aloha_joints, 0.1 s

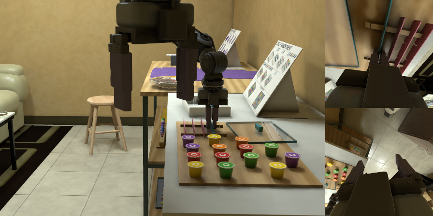R joints 82 25 -107 64 -69 2 131, 578 -213 278, 0 0 -100, 0 -100 0, 94. L joints -40 -4 25 98 -24 -57 -40, 104 357 26, 0 0 -100, -62 -79 0, 10. Torso joints 680. Base. Camera 1000 -517 389, -78 58 -24, 60 80 1
[-0.700, -0.077, 0.440, 1.705, -0.419, -0.993, -0.699, 0.11, 1.428, 0.428, -1.865, 1.125, -1.196, 0.032, 2.293, 1.00, 0.680, 0.000, 0.000, 0.000]

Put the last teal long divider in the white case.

[-0.700, -0.077, 0.441, 1.705, -0.420, -0.993, -0.699, 0.00, 1.428, 0.428, -1.865, 1.125, -1.196, 0.032, 2.293, 1.00, 0.680, 0.000, 0.000, 0.000]
